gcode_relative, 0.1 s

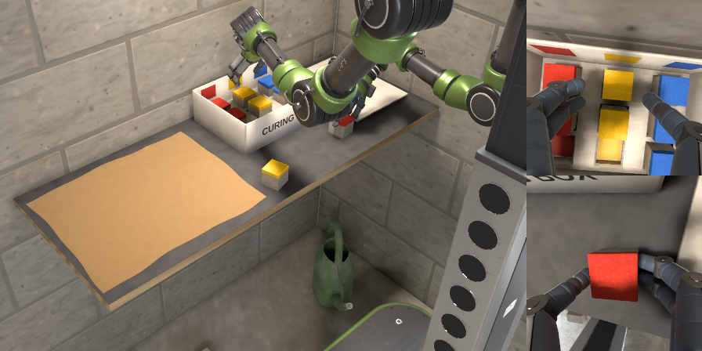R 454 -123 43, 17 27 -95, 17 -95 -25, 45, tips 0 -30 144, 12 32 146, -12 32 146. L 712 4 123, 41 0 -91, 2 -100 1, 64, tips 0 41 146, 12 -40 146, -12 -40 146. Base. Camera -476 1037 1025, 57 -53 -63, -67 -74 1

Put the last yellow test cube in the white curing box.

T1 G91 G1 X0.0 Y0.0 Z0.0 A0.0 B0.0 C0.0 S30.4
T2 G91 G1 X-20.6 Y11.1 Z0.9 A-0.1 B1.5 C0.8 S64.9
